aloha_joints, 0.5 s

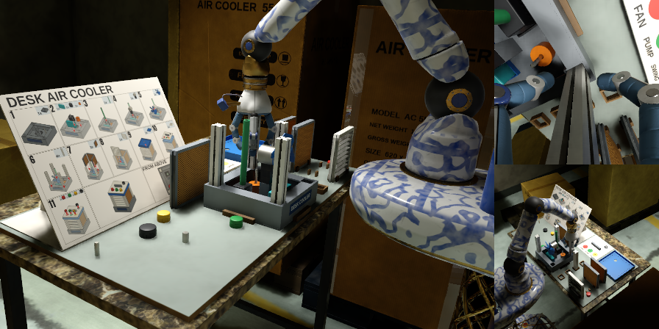R joints -18 30 -13 107 9 46 59, 496 59 122, -4 0 -100, 51 -86 -2, 53, tips 0 -36 146, 29 17 146, -30 18 147. Torso joints 538. Base. Camera -36 998 437, 48 -82 -32, -85 -52 6
[-0.306, 0.530, -0.222, 1.860, 0.164, 0.805, 1.026, 0.37, 0.000, -0.036, 0.146, 0.029, 0.017, 0.146, -0.030, 0.018, 0.147, 0.538, 0.000, 0.000, 0.000]

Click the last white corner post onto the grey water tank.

[-0.325, 0.428, -0.244, 1.806, 0.130, 0.960, 1.054, 0.46, 0.000, -0.041, 0.147, 0.036, 0.020, 0.147, -0.036, 0.021, 0.147, 0.538, 0.000, 0.000, 0.000]
